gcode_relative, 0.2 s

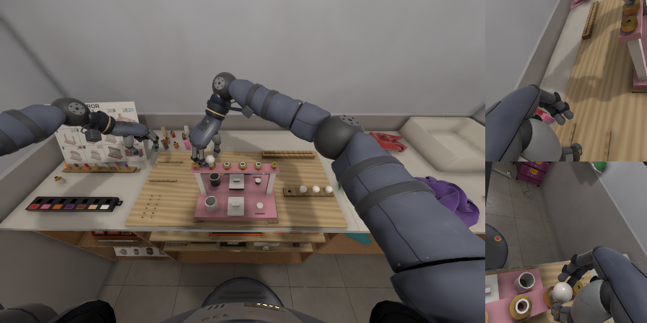R 493 107 1067, -1 0 -100, -74 68 0, 30, tips 15 24 124, 24 69 125, 6 70 125, -10 40 66, -21 39 59. L 564 357 1034, 1 0 -100, -64 77 0, 35, tips 16 -22 124, 23 -72 125, 6 -72 125, -10 -40 66, -21 -39 59. Base. Head 0 48. Camera 130 0 1455, 67 0 -74, 0 -100 0

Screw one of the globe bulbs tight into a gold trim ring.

T1 G91 G1 X0.3 Y0.2 Z0.3 A0.2 B-0.1 C22.1 S29.8
T2 G91 G1 X0.0 Y0.0 Z0.0 A0.0 B0.0 C0.0 S35.2
